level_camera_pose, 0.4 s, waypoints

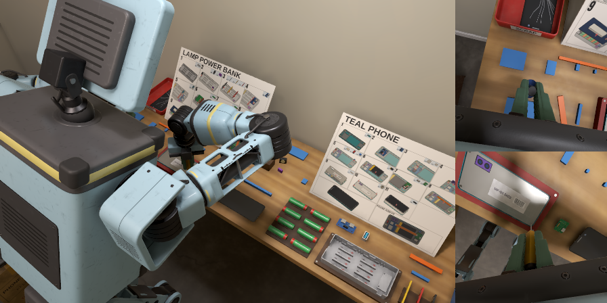R -144 985 821, -1 100 1, 99 1 13, 13. L -388 989 1085, 25 90 35, 81 0 -58, 10. Base. Camera 1075, -1 75 67, 100 1 0
R464746455499600501599501513013 L403747521525590535581500442010 B500500500

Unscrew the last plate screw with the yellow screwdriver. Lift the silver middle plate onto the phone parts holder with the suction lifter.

R464746455499600501549500587000 L403747521525590535581500442000
